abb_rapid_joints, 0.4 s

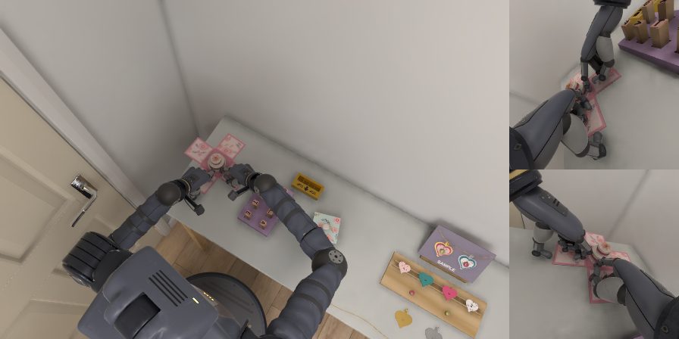R joints 60 10 -89 74 74 -38 7, 495 132 3, -21 17 -96, 53 85 3, 0, tips 33 78 95, 29 111 121, 5 40 64, -10 38 59, -22 37 54. L joints -10 21 -9 122 11 -67 13, 438 217 -1, 7 -1 -100, -99 12 -7, 30, tips 16 -16 107, 16 -78 108, 6 -44 74, -10 -40 66, -21 -39 60. Torso joints 769. Base. Camera 127 -157 1328, 32 18 -93, 49 -87 0
T_ROB_R: MoveAbsJ [60.1,10.3,-88.7,73.8,73.8,-38.0,6.8], vmax, fine, tool0;
T_ROB_R: g_MoveTo 0.0;
T_ROB_R: Set_thumb [33.0,78.1,94.5];
T_ROB_R: Set_index [29.1,110.9,120.6];
T_ROB_R: Set_middle [5.0,39.8,64.3];
T_ROB_R: Set_ring [-9.8,37.5,58.9];
T_ROB_R: Set_little [-22.0,37.3,54.4];
T_ROB_L: MoveAbsJ [-9.8,20.9,-9.0,121.9,10.9,-67.0,12.6], vmax, fine, tool0;
T_ROB_L: g_MoveTo 29.6;
T_ROB_L: Set_thumb [16.0,-16.0,107.1];
T_ROB_L: Set_index [16.0,-77.7,107.5];
T_ROB_L: Set_middle [6.2,-43.6,74.2];
T_ROB_L: Set_ring [-9.7,-40.3,66.1];
T_ROB_L: Set_little [-21.3,-38.9,59.6];
Set_torso [768.7];
Set_base [0.0,0.0,0.0];

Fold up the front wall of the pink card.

T_ROB_R: MoveAbsJ [60.2,9.3,-89.1,72.0,74.5,-39.3,6.3], vmax, fine, tool0;
T_ROB_R: Set_thumb [33.0,78.8,95.0];
T_ROB_R: Set_index [26.1,102.7,123.5];
T_ROB_R: Set_middle [5.0,39.8,64.2];
T_ROB_R: Set_ring [-9.5,37.9,58.4];
T_ROB_R: Set_little [-21.7,37.3,54.7];
T_ROB_L: MoveAbsJ [-8.8,20.7,-9.3,120.7,11.1,-66.9,12.5], vmax, fine, tool0;
T_ROB_L: g_MoveTo 29.0;
T_ROB_L: Set_thumb [16.0,-16.0,106.1];
T_ROB_L: Set_index [15.8,-77.0,107.9];
T_ROB_L: Set_middle [5.9,-43.6,74.7];
T_ROB_L: Set_little [-21.1,-38.9,60.2];
